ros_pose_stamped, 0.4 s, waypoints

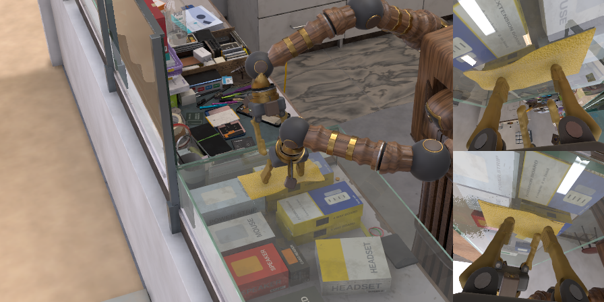R 588 -79 199, 0 44 -90, -100 0 1, 50. L 596 -6 166, -4 -43 -90, 100 -8 0, 77. Camera 1175 1350 1365, -24 -76 -61, -94 34 -5
right_pose: {position: {x: 0.5878, y: -0.0790, z: 0.1988}, orientation: {x: -0.689, y: 0.690, z: 0.160, w: 0.156}}
right_gripper: {position: 0.0499}
left_pose: {position: {x: 0.5965, y: -0.0064, z: 0.1664}, orientation: {x: 0.717, y: 0.661, z: -0.165, w: 0.151}}
left_gripper: {position: 0.0772}

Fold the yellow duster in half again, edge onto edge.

right_pose: {position: {x: 0.5953, y: -0.0446, z: 0.1871}, orientation: {x: -0.688, y: 0.690, z: 0.159, w: 0.158}}
left_pose: {position: {x: 0.5957, y: 0.0141, z: 0.1863}, orientation: {x: 0.691, y: 0.687, z: -0.159, w: 0.157}}
left_gripper: {position: 0.0485}
